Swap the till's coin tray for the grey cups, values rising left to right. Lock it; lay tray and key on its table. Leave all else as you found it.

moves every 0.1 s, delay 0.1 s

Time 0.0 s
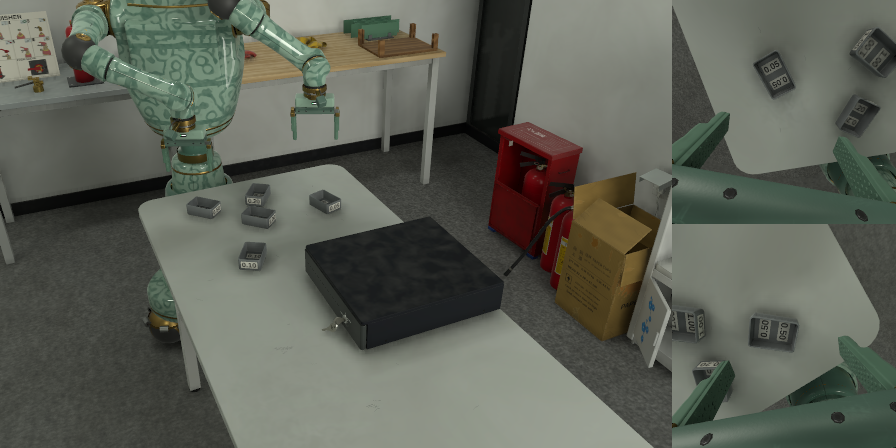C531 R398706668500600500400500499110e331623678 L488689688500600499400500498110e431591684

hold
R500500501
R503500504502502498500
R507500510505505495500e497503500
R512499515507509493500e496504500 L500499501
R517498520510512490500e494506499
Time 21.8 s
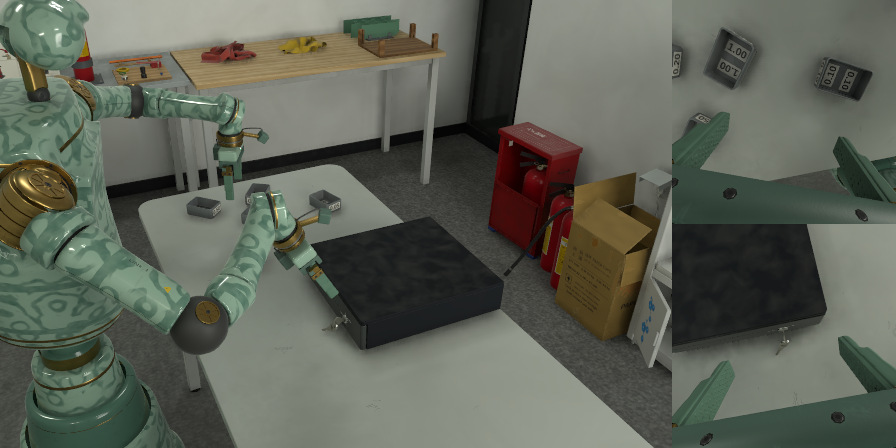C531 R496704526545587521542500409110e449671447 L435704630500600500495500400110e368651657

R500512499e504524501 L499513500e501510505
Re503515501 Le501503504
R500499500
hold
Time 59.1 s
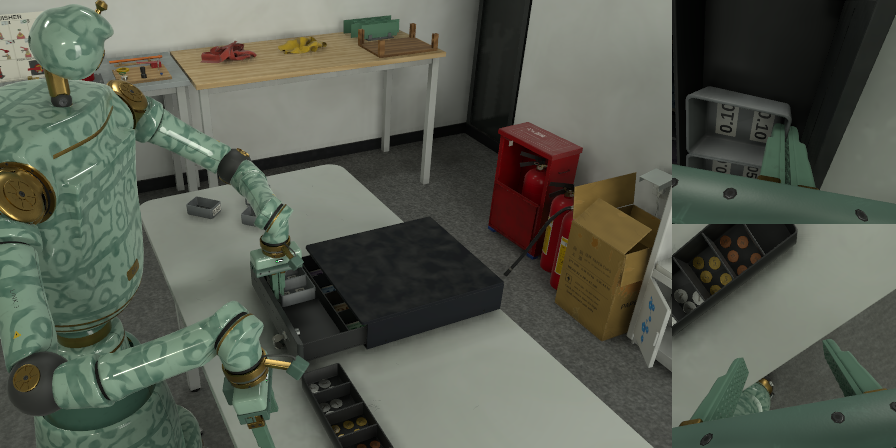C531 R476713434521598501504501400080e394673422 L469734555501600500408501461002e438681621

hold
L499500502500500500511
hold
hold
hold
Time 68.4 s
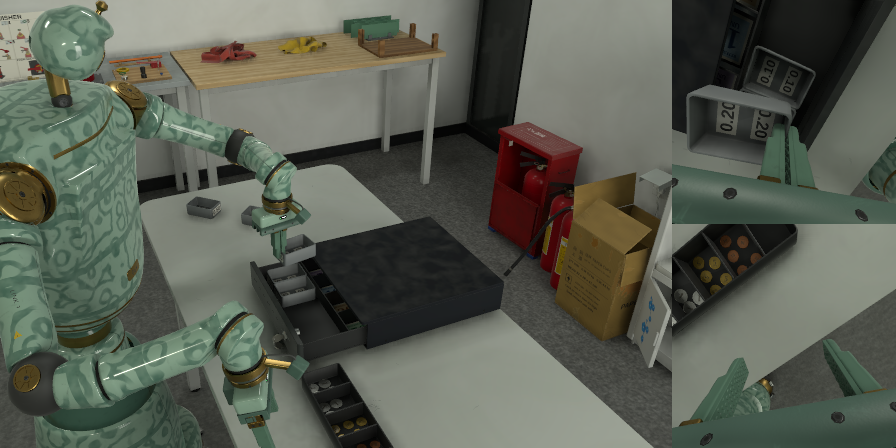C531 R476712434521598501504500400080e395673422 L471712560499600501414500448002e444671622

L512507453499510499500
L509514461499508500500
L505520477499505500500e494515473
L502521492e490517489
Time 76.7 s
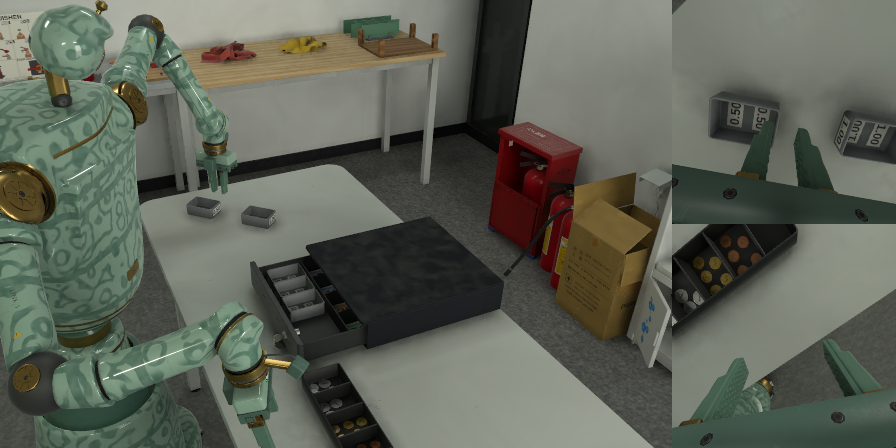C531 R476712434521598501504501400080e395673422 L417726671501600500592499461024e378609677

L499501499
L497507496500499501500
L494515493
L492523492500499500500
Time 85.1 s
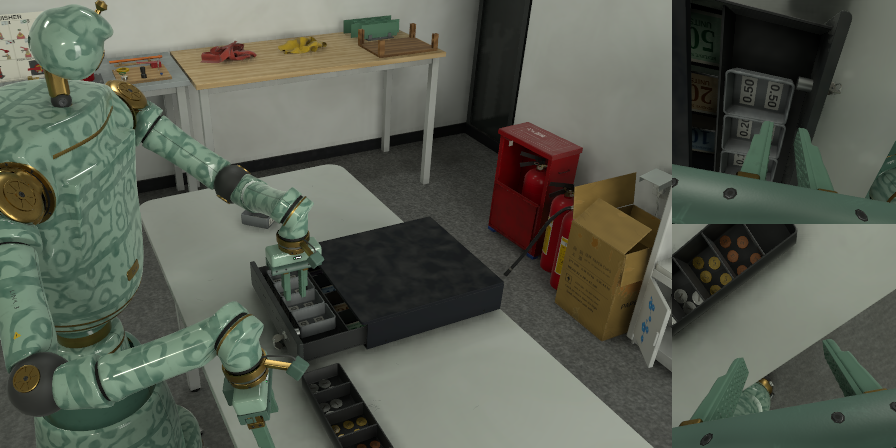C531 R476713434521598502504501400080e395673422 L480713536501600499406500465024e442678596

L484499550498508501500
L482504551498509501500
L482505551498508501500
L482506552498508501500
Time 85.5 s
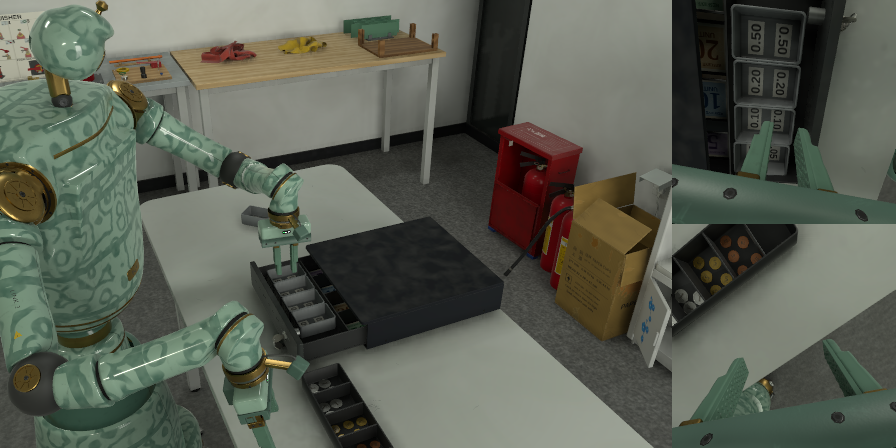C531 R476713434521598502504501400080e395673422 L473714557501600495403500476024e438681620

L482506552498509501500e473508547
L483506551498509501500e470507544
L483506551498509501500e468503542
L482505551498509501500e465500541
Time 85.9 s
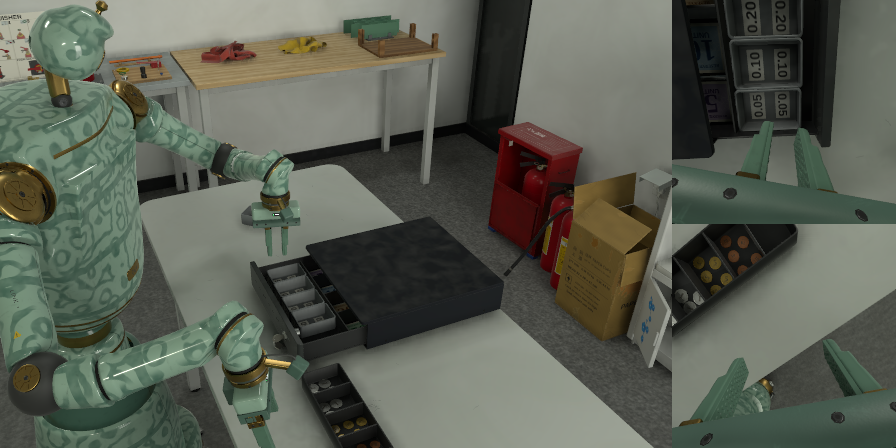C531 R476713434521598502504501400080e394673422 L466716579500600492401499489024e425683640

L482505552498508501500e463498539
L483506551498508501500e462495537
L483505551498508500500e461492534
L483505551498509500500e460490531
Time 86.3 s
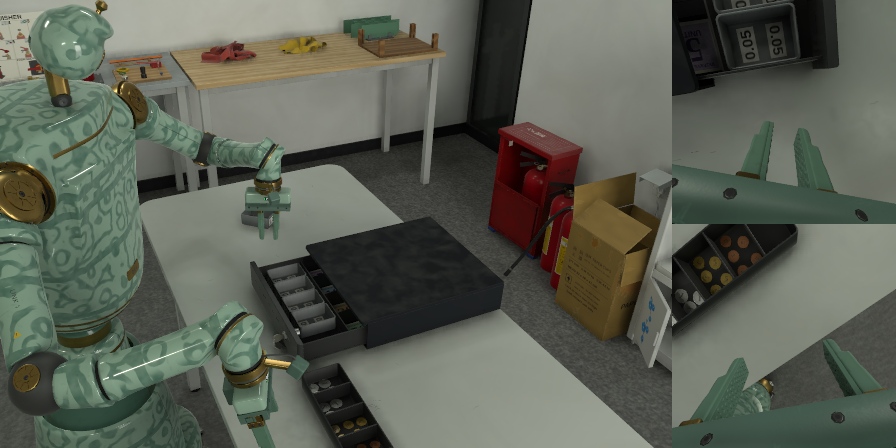C531 R476713434521598502504501400080e394673422 L459719601498599488400498502024e409681656

L483505551498509500500e460488528
L483505551498508500500e461486524
L483505550498508500500e462486519
L483505550499509500500e464488514
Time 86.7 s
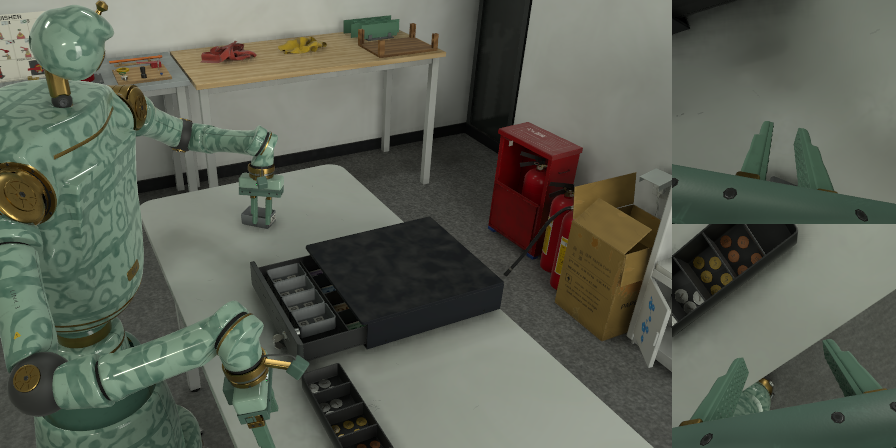C531 R476712434521598502504501400080e395673422 L452721623496599485401499514024e391676667

L483505550499509500500e466492509
L483505550498508500500e469497504
L483505550498508501500e472500501
L483505549498508501500e477502498
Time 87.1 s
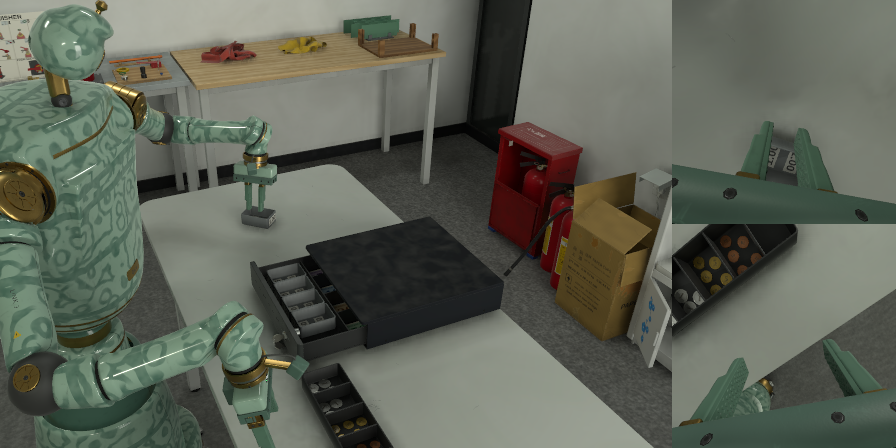C531 R476713434521598502504501400080e394673422 L445723645495598482404499527024e377674670

L484505547498508500500e482503497
L486505537499507500500e488503497
L490504526500505501500e494503498
L495502513500502501500
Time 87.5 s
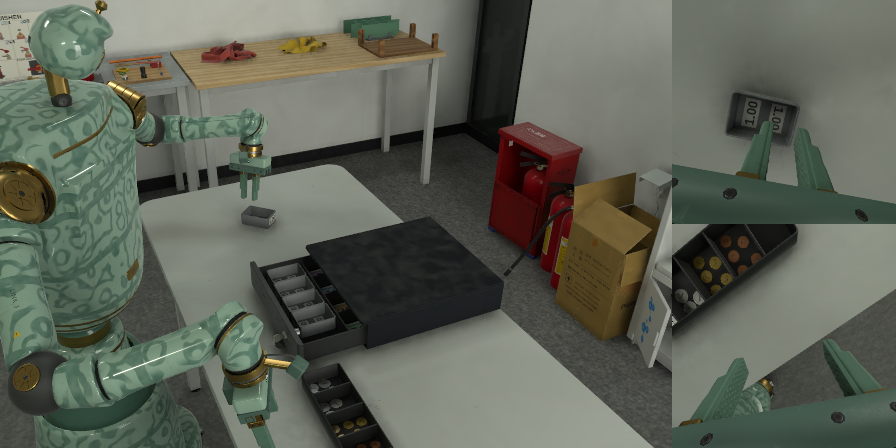C531 R476712434521598501504501400080e394673422 L440725661493598481407500537024e371675669

hold
hold
hold
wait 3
L500500499
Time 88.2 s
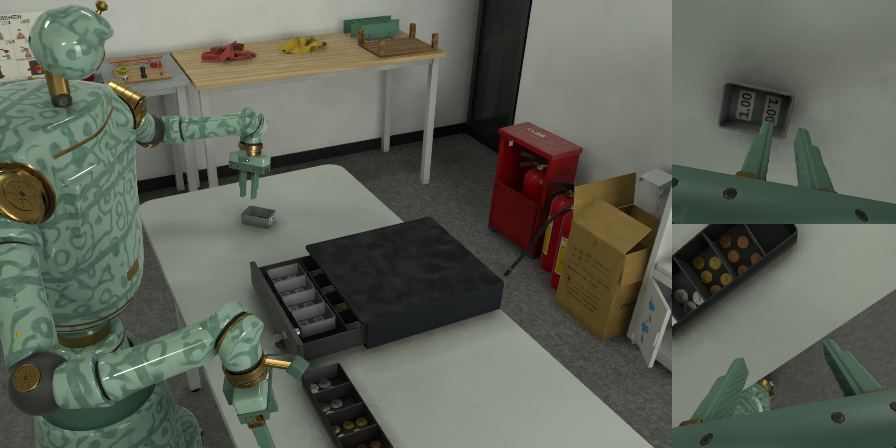C531 R476712434521598501504501400080e395673422 L439725662492598481407500537024e371675669

hold
hold
hold
L497506498
L494514495
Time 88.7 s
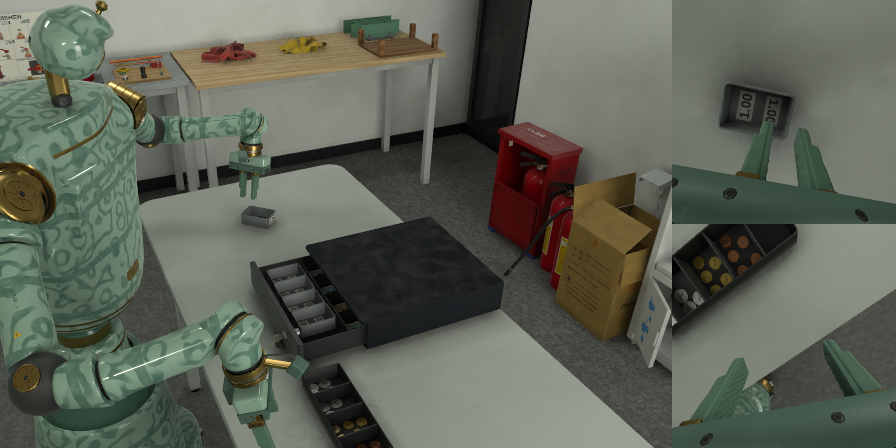C531 R476712434521598501504501400080e395673422 L439725662492598481407500537024e371676668

L493522494500499500500
L494527495
L496525497
L498519499
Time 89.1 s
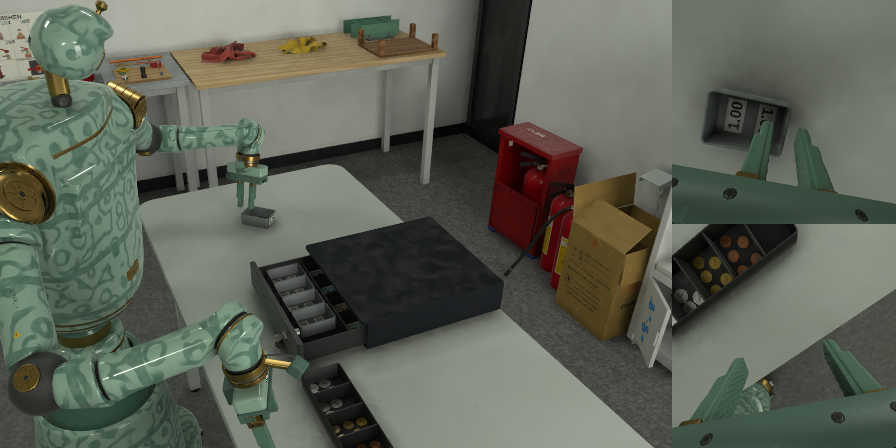C531 R476712434521598501504501400080e395673422 L437736660492598480407500536024e369683663

L499510500e499509492
hold
hold
L500500500500500500476
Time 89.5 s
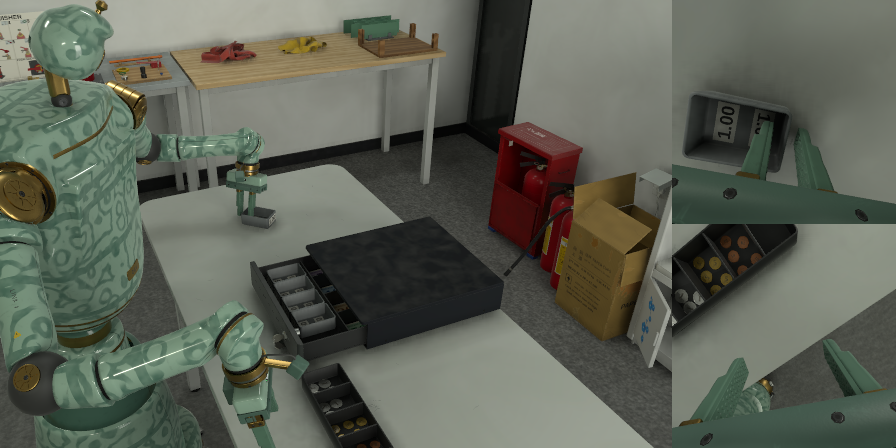C531 R476712434521598501504501400080e395673422 L437739660492598481407500536024e369685661

hold
hold
hold
hold
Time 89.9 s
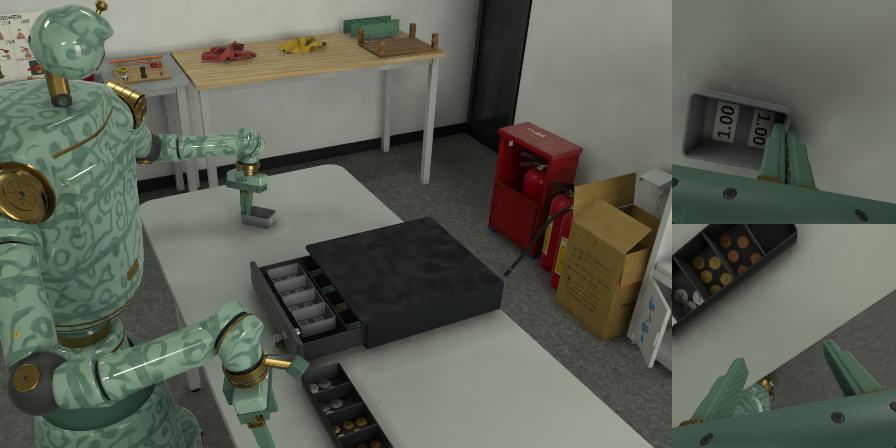C531 R476713434521598501504501400080e395673422 L437739660493598480407500536002e369685661

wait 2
L499490500
L500478500
L501463500
L501453498
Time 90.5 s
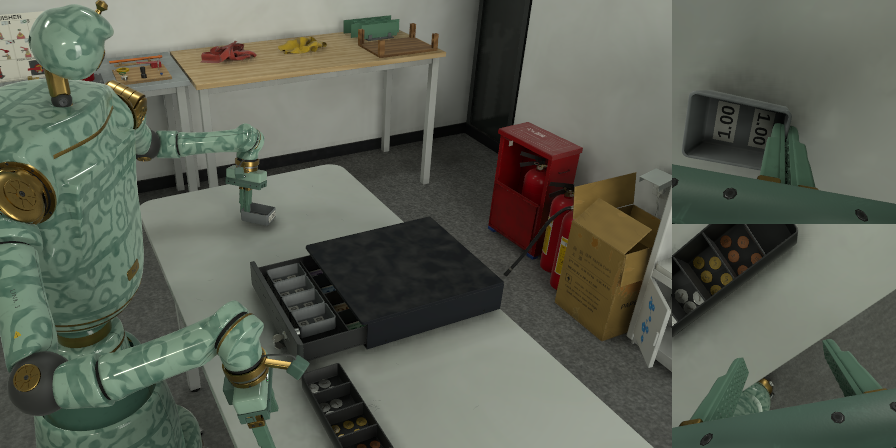C531 R476712434521598501504501400080e395673422 L437733660492598481407500536002e368679666

L504451489500498500500e504469520
L508456479500496500500
L513469466499495500500
L516484455499494500500
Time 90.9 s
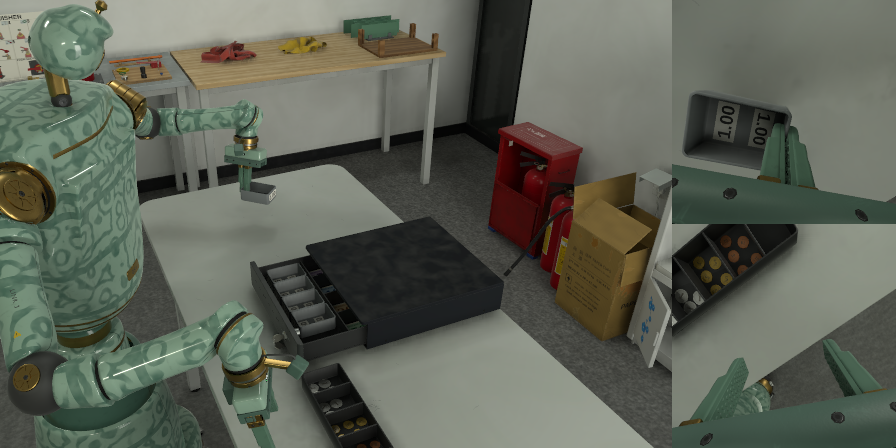C531 R476712434521598501504501400080e395673422 L439714654493598481405500532002e372666673

L518494450499493500500
L519498449499492499500e533489504
L519499449499492499500e536494500
L519499449499491499500e538503494
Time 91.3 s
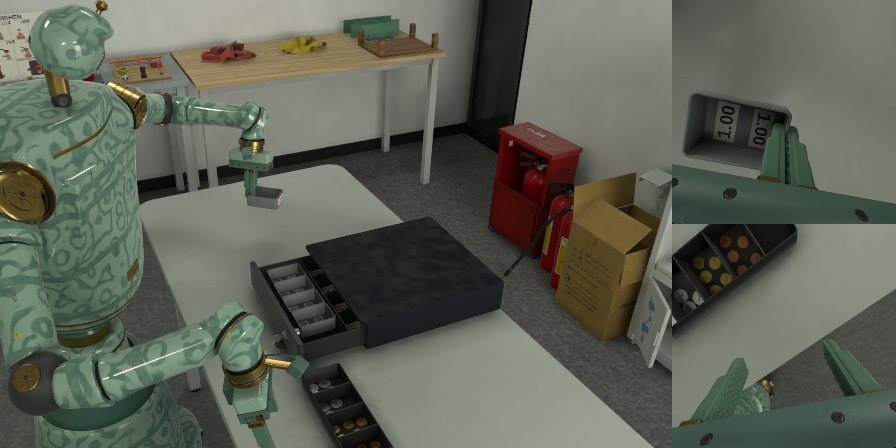C531 R476713434521598501504500400080e395673422 L446712632495598481403499522002e386661675

L519499449499491499500e538517486
L519500448499492499500e538528478
L519500448499492499500e539530473
L519499447499492499500e540527469
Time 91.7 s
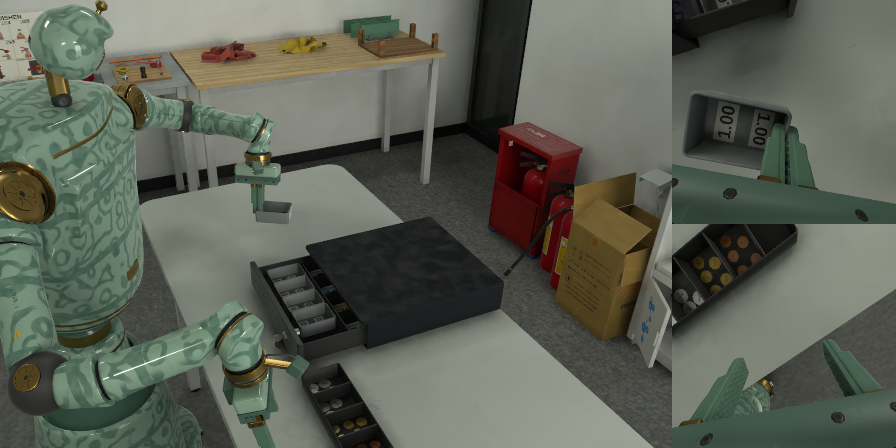C531 R476712434521598501504500400080e395673422 L454712610497598480401499510002e403670667

L519499448500493499500e539523466
L518499449500493500500e537519463
L518499449500492500500
L518500449499492499500
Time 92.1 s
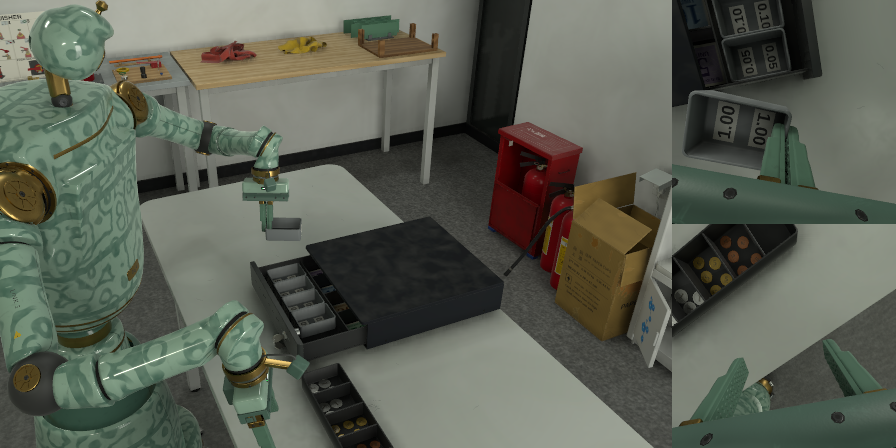C531 R476712434521598501504500400080e395673422 L462711588499598480400499499002e420679651

L518500449499492499500
L518499449500492499500e528509456
L518499449500492499500e525507454
L517500449499492499500e522504454
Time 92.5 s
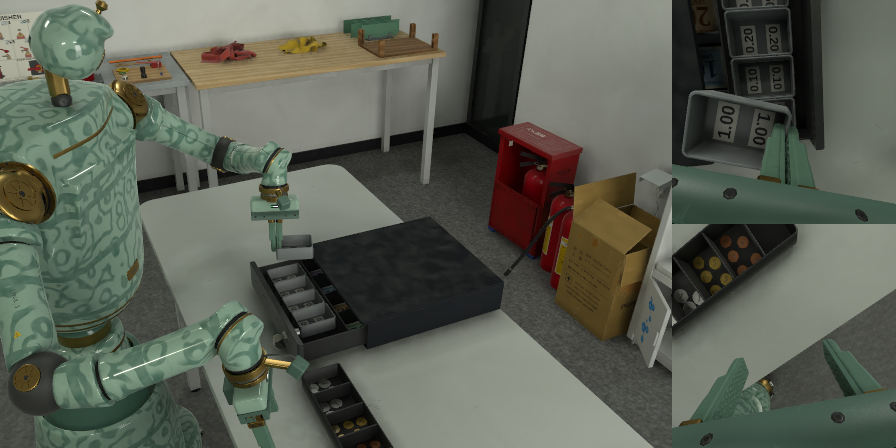C531 R476713434521598501504500400080e395673422 L469711566502598480401500487002e432682632

L517500450499493499500e519501453
L518500450500492500500e516500451
L518499450500492500500
L518500449499492499500
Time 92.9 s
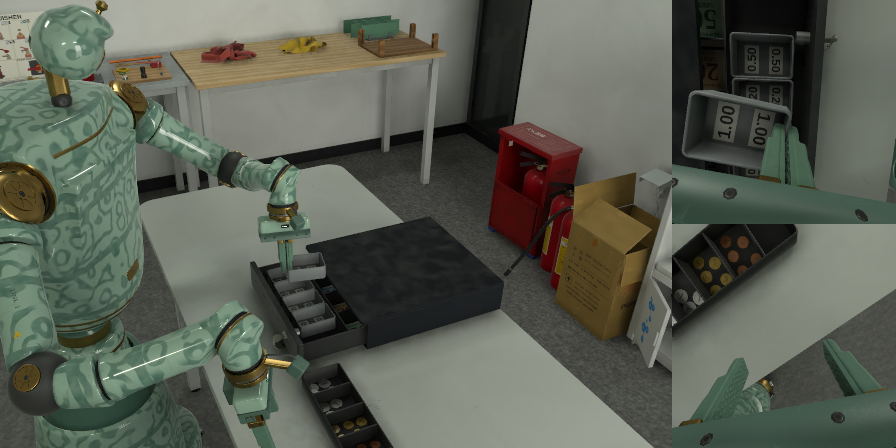C531 R476712434521598501504500400080e395673422 L477711544504598481403499475002e440681611

L518500449499492499500
L517501451499493499500
L516507455499493499500
L513514463499494499500
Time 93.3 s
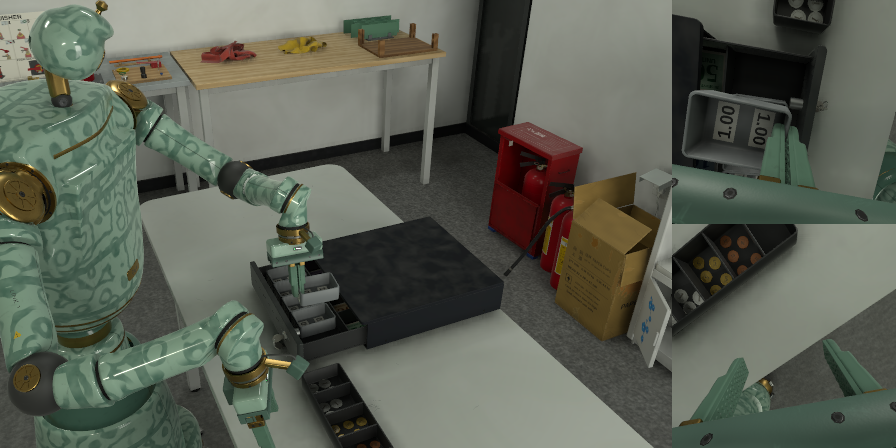C531 R476713434521598501504500400080e395673422 L485712522507598481406500465002e443676589

L508520478499496499500
L503521492
L500515500
hold
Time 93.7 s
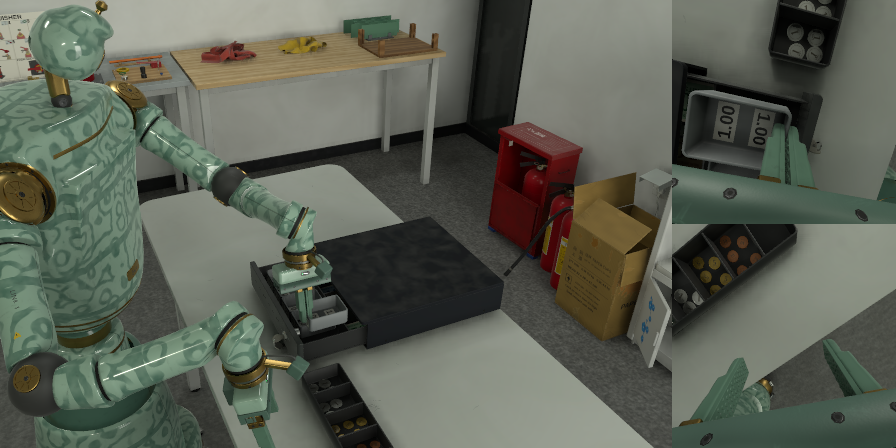C531 R476713434521598501504501400080e395673422 L487720514508598481408500460002e441676583

hold
hold
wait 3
L499499501
hold
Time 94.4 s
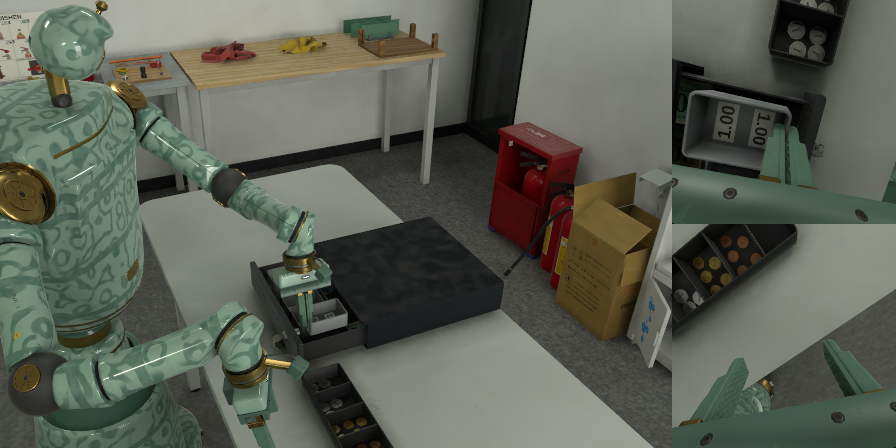C531 R476713434521598501504501400080e395673422 L487720514508598481408500460002e441676583

hold
hold
L499503499
L499507498
L499508498
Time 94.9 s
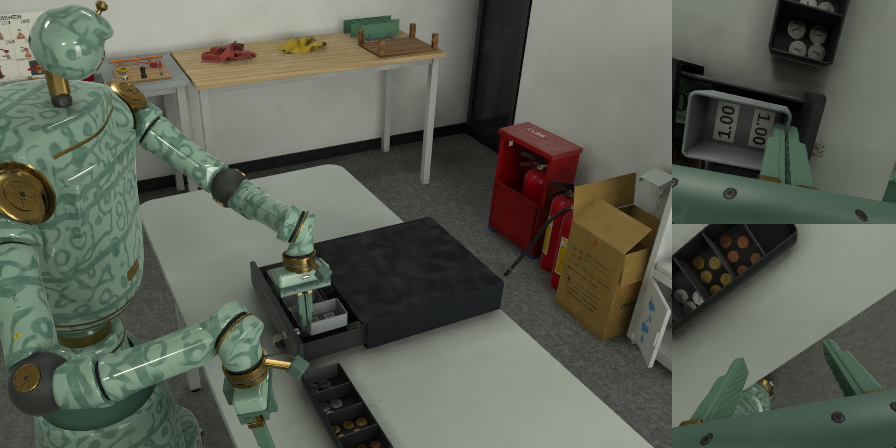C531 R476713434521598501504501400080e395673422 L487721514508598481408500460002e440677583

L500506499
L501504499
L501503498
L500504498
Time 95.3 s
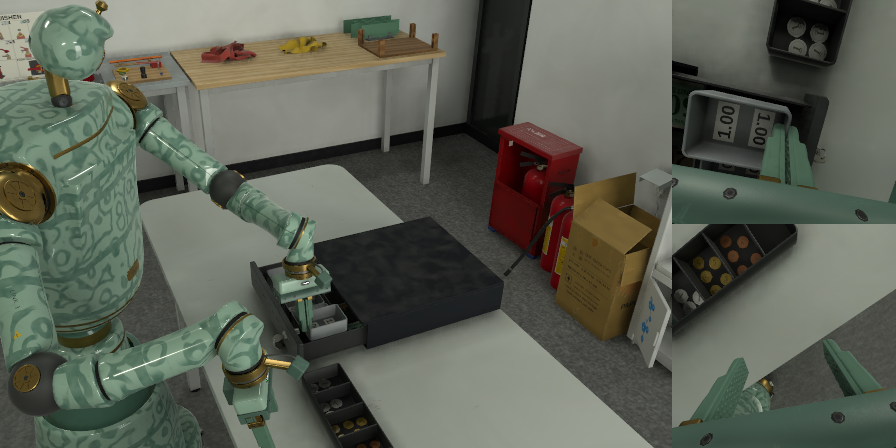C531 R476713434521598501504501400080e395673422 L488724513508598481408500460002e440677582

L500508499
L499514500
L499518500
L499517501
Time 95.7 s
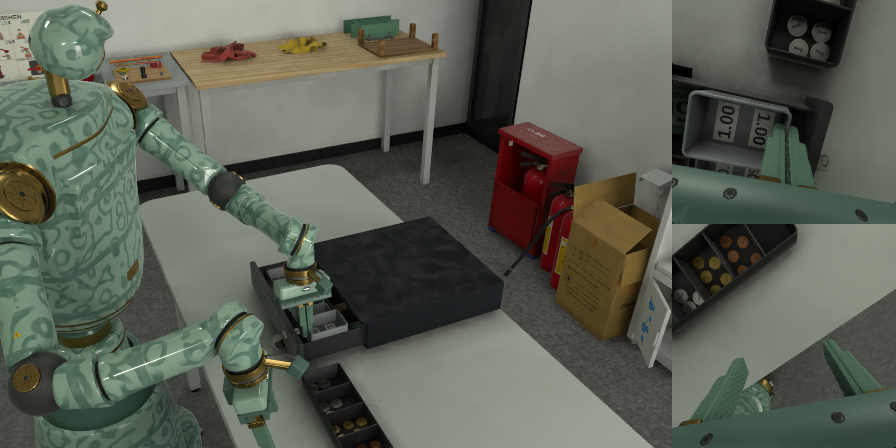C531 R476713434521598501504501400080e395673422 L488729513508598481408500460002e439678581

L499514500
L500508501
hold
hold
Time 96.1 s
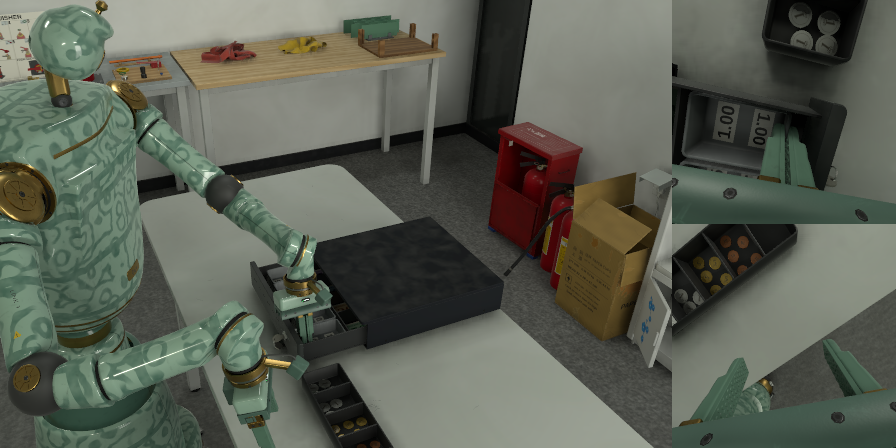C531 R476712434521598501504501400080e395673422 L488734513509598481408500460002e438679581

hold
L499500500500500501511
hold
hold
L500499500
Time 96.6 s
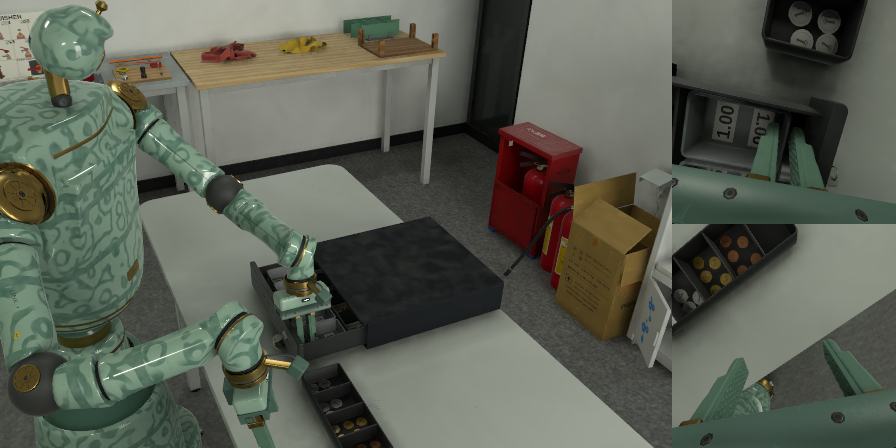C531 R476713434521598501504501400080e395673422 L488734513508598481408500461013e438679581

L501494500
L502484501
L502471502
L501458501
